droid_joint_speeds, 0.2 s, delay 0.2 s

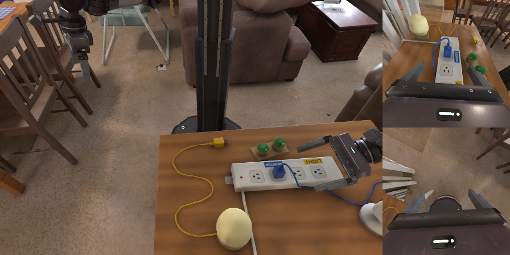R joints -28 4 13 136 18 -97 13, 327 -351 986, 19 -17 -97, -64 -77 0, 110. L joints 34 61 -83 52 -21 64 -157, 425 382 835, 28 -83 -49, -95 -32 1, 110. Torso joints 857. Base. Camera 798 171 1382, -61 -21 -77, -27 96 -5

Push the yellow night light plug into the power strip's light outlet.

[0.00, 0.00, 0.00, 0.00, 0.00, 0.00, 0.00, 0.00, -0.01, 0.14, 0.03, 0.23, -0.02, -0.16, 0.01, 0.36, 0.000, 0.000, 0.000, 0.00]
